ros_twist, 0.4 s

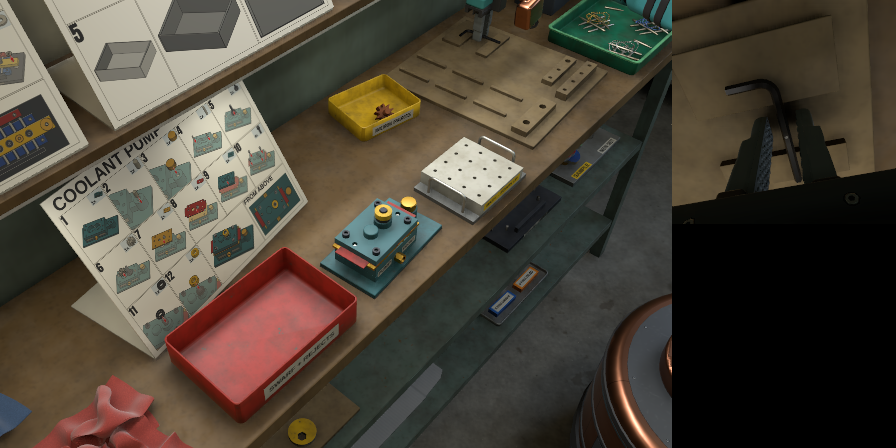R 801 -427 27, 1 0 -100, -25 -97 0, 21. Camera 454 1112 961, 30 -63 -72, -90 -43 -1

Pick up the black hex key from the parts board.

twist: {linear: {x: -0.001, y: 0.000, z: 0.001}, angular: {x: 0.00, y: 0.01, z: 0.00}}
gripper: {position: 0.015}
